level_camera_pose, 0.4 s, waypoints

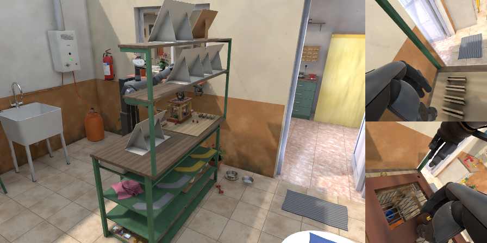R -26 700 2504, 1 100 0, 100 -1 2, 17, tips 17 31 123, 25 65 125, 6 64 123, -14 43 56. L 178 681 2566, 0 100 -1, -97 0 -23, 29, tips 17 -24 123, 26 -70 124, 6 -69 125, -13 -40 66. Base. Camera 1857, 0 36 93, 100 0 0
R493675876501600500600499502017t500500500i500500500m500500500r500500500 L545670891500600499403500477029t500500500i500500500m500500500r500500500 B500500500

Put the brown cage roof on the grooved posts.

R492676878500600500600500502002t503522492i499487496m500491496r500499500 L545670891501600499403500477029
